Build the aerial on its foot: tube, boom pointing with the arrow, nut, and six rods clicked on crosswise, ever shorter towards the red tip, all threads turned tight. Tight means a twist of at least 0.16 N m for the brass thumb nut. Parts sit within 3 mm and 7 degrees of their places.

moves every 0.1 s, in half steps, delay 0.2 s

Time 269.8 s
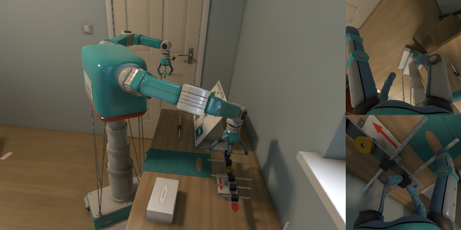C529 R575666458500600500511500599013t500489621i584500617m500515622r417500617e521583419 L493643660500600500600500501054t500534623i596500609m500466623r405500610e422583674

R500510500
Rt500527479m500459458r505500503
R498500500
hold
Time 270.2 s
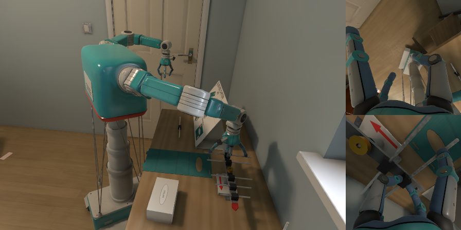C529 R575669458500600500511500599013t500489621i584500617m500515622r417500617e522584420 L493643660500600500600500501054t500534623i596500609m500466623r405500610e422583674

hold
R498502500
R498506500
R498510500
R498514500
R496518497
R496520499
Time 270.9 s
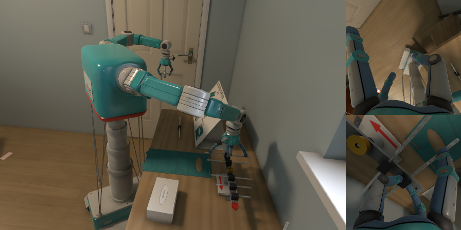C529 R575670458501600500511500599013t500489621i584500617m500515622r416500617e522585420 L493643660500600500600500501054t500534623i596500609m500466623r405500610e422583674

R496524499t500529476i495500503m500460462
R496530499
R496534499
R500500498500500502500
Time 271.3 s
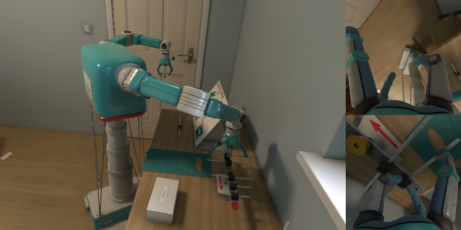C529 R575670458501600500511499599013t500489621i585500616m500515622r416500617e522585420 L492643660500600500600500501054t500534623i596500609m500466623r405500610e422583674

hold
R500504500500500500500
hold
hold
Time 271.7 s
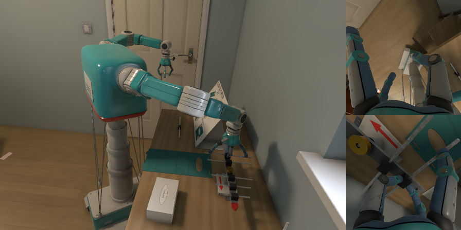C529 R575670458501600500511499599013t500489621i584500617m500515622r416500617e522585420 L493643660500600500600500501054t500534623i596500609m500466623r405500610e422583674

hold
R496498501
R496494501
R498492500
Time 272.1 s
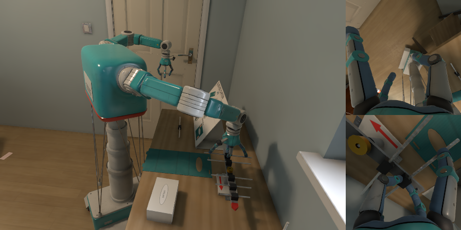C529 R575670458501600501511499599013t500489621i584500617m500515622r416500617e522585420 L493643660500600500600500501054t500534623i596500609m500466623r405500610e422583674

R498490500
hold
R500494500i494500503r506500503
hold
